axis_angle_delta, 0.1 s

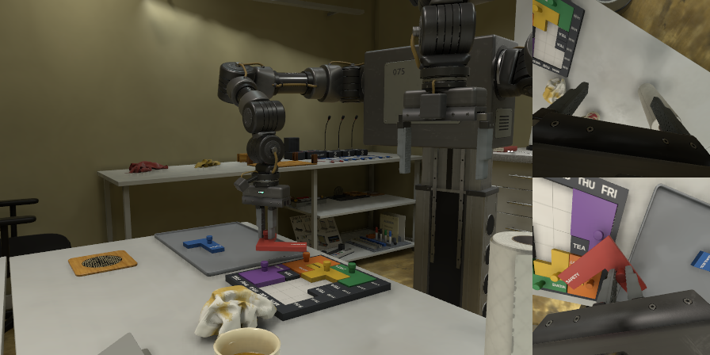R 504 -206 840, 0 0 -100, 28 -96 0, 16. L 578 259 1040, 0 0 -100, 0 100 0, 110. Camera 1250 557 1122, -69 -71 -13, -71 70 -2

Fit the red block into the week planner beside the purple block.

right position: 2.5 4.3 0.0; rotation: 0.00 0.00 -1.00 18.5; gripper: 0.0
left position: 0.0 0.0 0.0; rotation: -0.33 -0.02 0.94 0.1
